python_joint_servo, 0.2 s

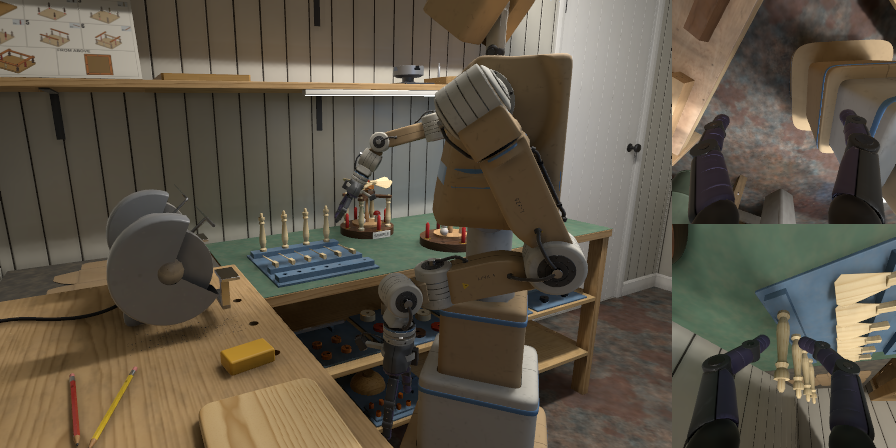R joints 73 52 -88 62 -46 4 -16, 551 -423 895, 45 22 -86, -43 90 0, 33, tips 0 -25 146, 0 25 147. L joints -34 -8 1 114 30 -78 55, 130 290 705, 0 0 -100, 0 -100 0, 126, tips 0 75 146, 0 -74 147. Torso joints 559. Base. Camera -61 1033 1263, 38 -89 -24, -92 -39 -1
right.servo_j([1.281, 0.904, -1.527, 1.090, -0.805, 0.069, -0.274])
right.gripper.move(0.033)
right.move_thumb(0.000, -0.025, 0.146)
right.move_index(0.000, 0.025, 0.147)
left.servo_j([-0.591, -0.137, 0.015, 1.994, 0.524, -1.360, 0.966])
left.gripper.move(0.126)
left.move_thumb(0.000, 0.075, 0.146)
left.move_index(0.000, -0.074, 0.147)
torso.move(0.559)
base.move(0.000, 0.000, 0.000)

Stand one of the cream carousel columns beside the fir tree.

right.servo_j([1.285, 0.853, -1.536, 1.012, -0.802, 0.090, -0.291])
